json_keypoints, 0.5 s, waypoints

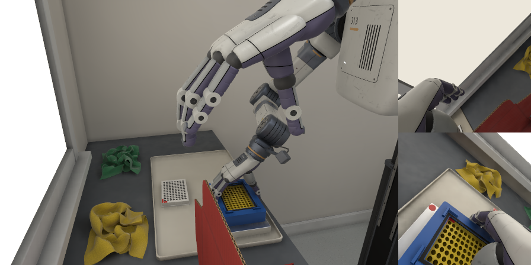R 411 12 50, -1 1 -100, 99 17 -1, 96, tips 15 -18 119, 21 113 120, 4 112 122, -13 112 119, -28 104 102. L 470 381 421, 0 0 -100, -100 0 0, 96, tips 15 12 123, 21 -106 124, 4 -106 125, -12 -107 122, -28 -104 102. Base. Camera 524 668 535, -2 -92 -39, -100 2 -1
{"right": {"points": [412.8, 11.1, 169.9, 354.2, 2.2, 50.5, 468.5, 22.1, 49.3], "thumb": [14.7, -17.9, 119.4], "index": [21.4, 113.3, 119.5], "middle": [4.3, 112.0, 122.5], "ring": [-12.6, 111.8, 119.0], "little": [-28.1, 104.0, 102.5]}, "left": {"points": [470.3, 381.4, 540.9, 412.3, 381.3, 420.9, 528.3, 381.4, 420.8], "thumb": [15.1, 12.1, 123.1], "index": [21.1, -105.7, 124.2], "middle": [4.0, -106.2, 125.3], "ring": [-12.5, -106.9, 121.5], "little": [-28.1, -104.4, 102.2]}, "base": [0.0, 0.0, 0.000]}

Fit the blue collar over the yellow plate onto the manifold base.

{"right": {"points": [412.1, 11.0, 166.5, 353.7, 2.3, 47.0, 468.0, 22.1, 46.0], "thumb": [16.1, -22.5, 117.1], "index": [21.4, 118.3, 116.1], "middle": [4.1, 117.0, 119.4], "ring": [-12.7, 115.9, 115.9], "little": [-28.1, 107.0, 100.5]}, "left": {"points": [470.0, 381.3, 541.1, 411.9, 381.2, 421.1, 527.9, 381.3, 421.0]}, "base": [0.0, -0.2, 0.000]}
